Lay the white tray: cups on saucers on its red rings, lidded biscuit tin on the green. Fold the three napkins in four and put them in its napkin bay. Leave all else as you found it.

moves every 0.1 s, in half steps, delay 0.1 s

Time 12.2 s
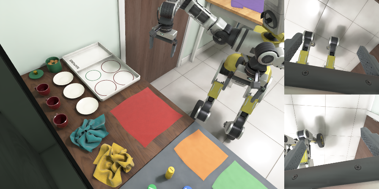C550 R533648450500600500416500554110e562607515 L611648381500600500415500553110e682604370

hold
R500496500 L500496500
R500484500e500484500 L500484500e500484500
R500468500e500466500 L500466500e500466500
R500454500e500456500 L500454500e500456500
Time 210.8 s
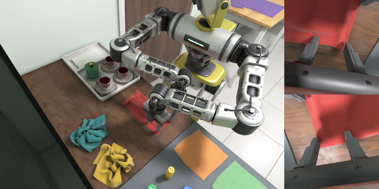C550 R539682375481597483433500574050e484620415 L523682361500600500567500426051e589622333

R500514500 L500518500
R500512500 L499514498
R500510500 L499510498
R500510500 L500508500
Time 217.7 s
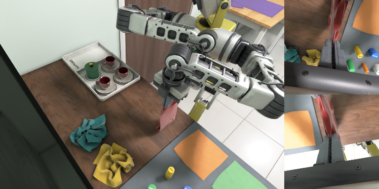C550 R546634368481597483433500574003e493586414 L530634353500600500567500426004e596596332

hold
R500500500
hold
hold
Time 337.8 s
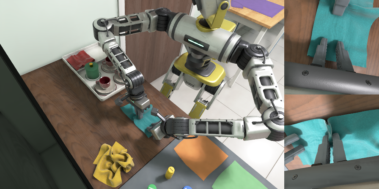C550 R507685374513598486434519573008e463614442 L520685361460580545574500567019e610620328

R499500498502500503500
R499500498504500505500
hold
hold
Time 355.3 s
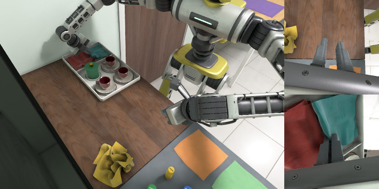C550 R433679481542582538561443555002e462598496 L528629345467579552585500553019e617584327

R492508493
hold
hold
hold
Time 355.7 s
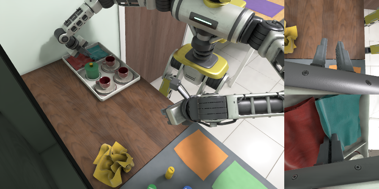C550 R432680480542582538561443555002e461599493 L528629345467579552585500553019e617584327

R502496503500500500510
R505494506500500500520
R506492505
R505494504
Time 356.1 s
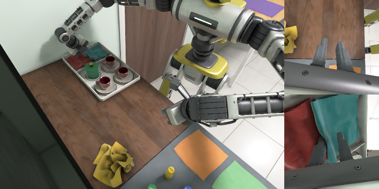C550 R432680481542582538561443555022e461599494 L528629345467579552585500553019e617584327

R499494498
R491496492498500501500
R486498488497500502500
R486498488497500502503
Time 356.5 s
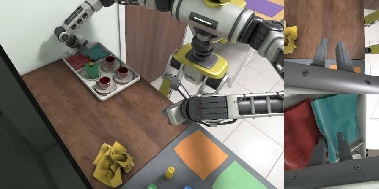C550 R431679480542583538562444555022e461598495 L528629345467579552585500553019e617584327

R486496488
R487496487498500504500
R491490492491500512500
R495484496485500517503
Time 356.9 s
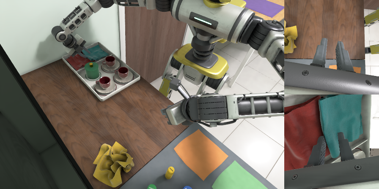C550 R429678477539585536563447557025e461599492 L528629345467579552585500553019e617584327

R496480498482500519500
R496480495481500522500
R498480497481500522500
R498482497483500518500
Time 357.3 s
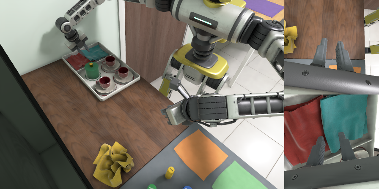C550 R428673476525594523570466563028e465594504 L528629345467579552585500553019e617584327

R499490498490500510500
R499496498496500505503
hold
hold
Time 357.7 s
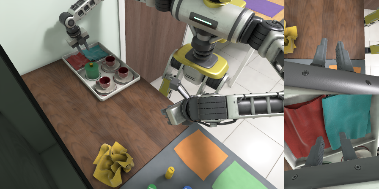C550 R427671476518597517572475565031e468592511 L528629345467579552585500553019e617584327

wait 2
R499484496499494498500 L499500496499492496500
R501464492497488500500 L498500494497482492503
R503454485498484501500 L497500492497478492500
R505452481498482501500 L497500492498478491500
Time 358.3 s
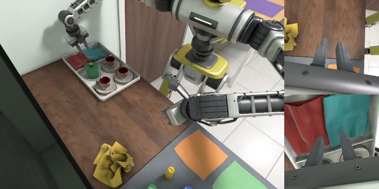C550 R427668475518597517569475568031e469591512 L527629344466580549581498559022e617583327

R508452471497480502500 L497502490497480490500
R512452466497478502500 L498502491497480490500
R517452457496476501500 L497500492498480491500
R521456449496476501500 L497500492497478492500
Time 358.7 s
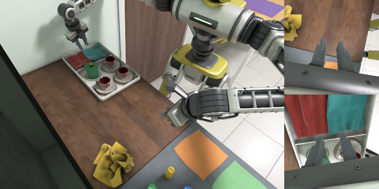C550 R429657469513598517558478578031e469590513 L527630342465584542570494571022e618581327

R523458442496474501500 L498502491497478492500
R525462438496474501500 L498502491498480491500
R529466433494472502500 L498500491498480491500
R531470428495472504500 L497500492498480491500
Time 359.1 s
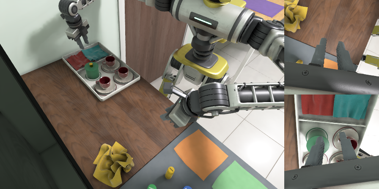C550 R434647457509598516542481589031e467590509 L526630341464586535558491581022e618579328

R534474426497470502500e481488462 L498500491496478491500e494494502
R536476422494470502500 L498500491496478491503e494478505
R536476419494470502500 L498500491498480491500
R539482420496470501500 L498500494498480491500
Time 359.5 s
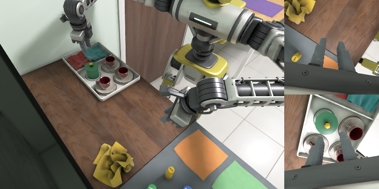C550 R442641441503599514521486597031e463588502 L526630339465590527543489590025e617576328

R538486418494468502500 L498502491497480492500
R538488415494468502500 L498502491497480492500
R540488417494468502500 L500502493498480491500
R541490416494468502500 L498500491497478490500
